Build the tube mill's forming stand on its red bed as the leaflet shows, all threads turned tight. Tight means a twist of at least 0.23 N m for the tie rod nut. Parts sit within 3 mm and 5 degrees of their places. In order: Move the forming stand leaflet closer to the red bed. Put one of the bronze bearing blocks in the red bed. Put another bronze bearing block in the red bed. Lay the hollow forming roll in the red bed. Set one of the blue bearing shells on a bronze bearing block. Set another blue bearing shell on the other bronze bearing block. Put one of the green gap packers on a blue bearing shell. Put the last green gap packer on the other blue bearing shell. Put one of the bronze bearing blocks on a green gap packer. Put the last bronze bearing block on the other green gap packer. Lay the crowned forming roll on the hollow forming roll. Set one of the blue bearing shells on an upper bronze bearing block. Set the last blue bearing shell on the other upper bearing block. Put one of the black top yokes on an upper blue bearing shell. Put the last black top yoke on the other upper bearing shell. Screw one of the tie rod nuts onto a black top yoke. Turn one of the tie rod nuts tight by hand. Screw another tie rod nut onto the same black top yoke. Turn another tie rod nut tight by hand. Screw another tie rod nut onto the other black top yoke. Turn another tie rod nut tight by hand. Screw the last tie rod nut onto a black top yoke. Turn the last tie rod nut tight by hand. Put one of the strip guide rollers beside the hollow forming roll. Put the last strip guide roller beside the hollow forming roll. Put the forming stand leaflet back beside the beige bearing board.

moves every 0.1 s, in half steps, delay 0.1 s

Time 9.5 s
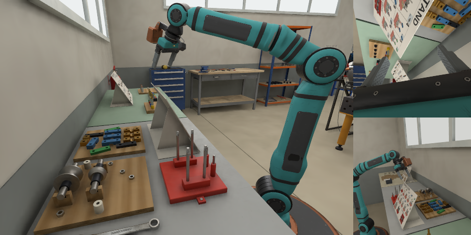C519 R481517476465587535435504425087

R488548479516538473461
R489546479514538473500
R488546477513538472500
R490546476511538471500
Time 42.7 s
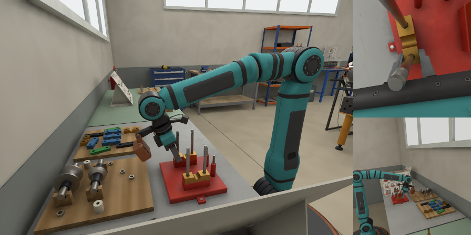C519 R500595400537593509525500403028

hold
R502500501499498502532
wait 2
R502498501500500500500
hold
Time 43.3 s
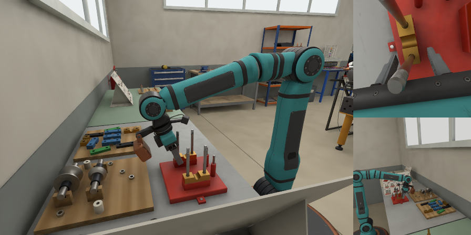C519 R500595400536593510526500403060

hold
R502484501
R502458501
R502424501
R502394501
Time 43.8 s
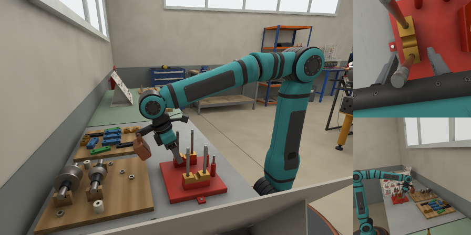C519 R500593400536593510526500403060

R502376501
R502374501
R493394496500506500500
R476424489499514502500
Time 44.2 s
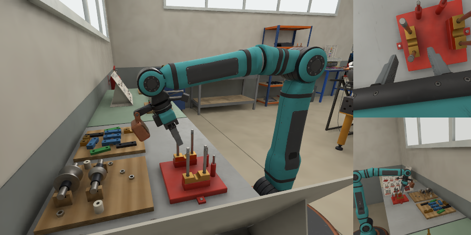C519 R500573400536593509526500403060

R446460478498530506500
R412488465500546510500
R386508455499560514500
R374518451500566516500
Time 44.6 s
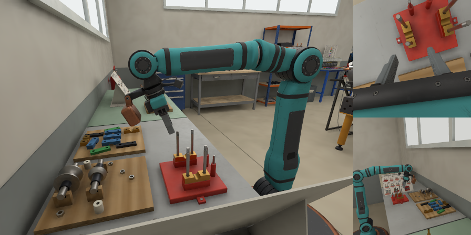C519 R492564396534594504510500401060

R370524451502568518500
R371526450504570518500
R370526451506570517500
R369526452506568517500
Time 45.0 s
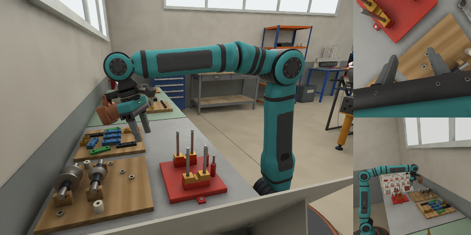C519 R469568388524597493470501405060

R370526453507568516500
R369526453509568516500
R371526455512568513500
R372526457514568512500
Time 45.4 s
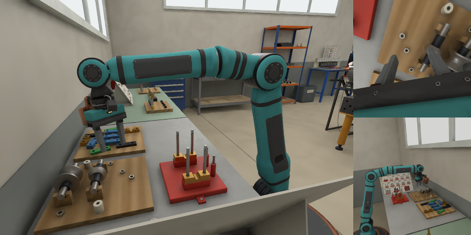C519 R445572380511599491433500426060

R376526459512566511500
R385528461513562509500
R407530469510550506500
R436534477509536504500
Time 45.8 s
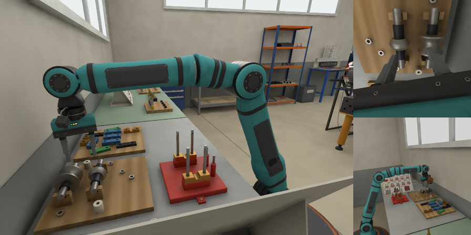C519 R423577372502600496409501459060

R464528487505520504500
R485516495
R496504499
hold
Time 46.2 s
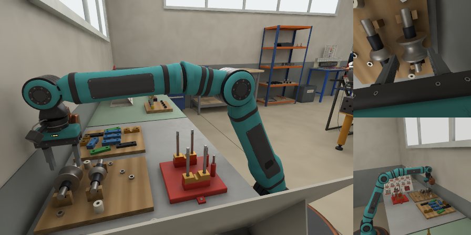C519 R414583369500600500403500474060

hold
R500516500500500500507
R500534500
R500550500
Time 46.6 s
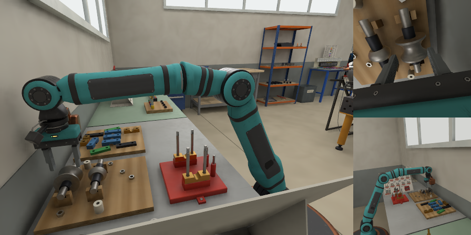C519 R413583369500600500403500474061

R502554501
R502548501
R502536501
R502520501
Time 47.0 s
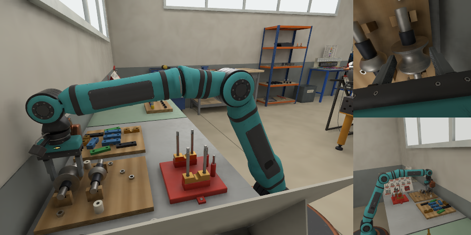C519 R413593369500600500403500474067

hold
hold
hold
R502498501500500500460
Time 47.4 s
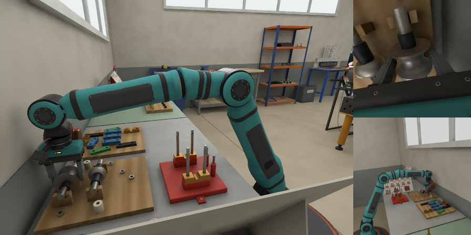C519 R413596369500600500403500474067

R502498501500500500460
R502498501500500500460
R501498502500500500490
R501494502500500500490
R501472502500500500490
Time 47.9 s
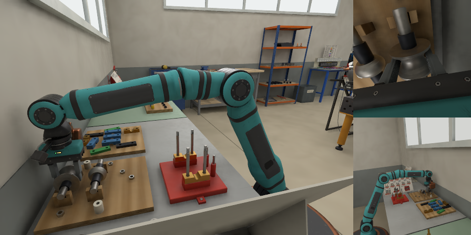C519 R413596369500600500403500474051

R504444501
R516410502
R532392502
R541402502
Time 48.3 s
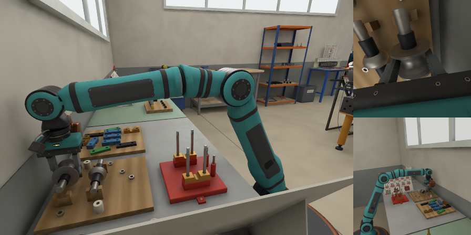C519 R414588369500600500403500474051

R547428502
R561448504
R580454509
R604450513
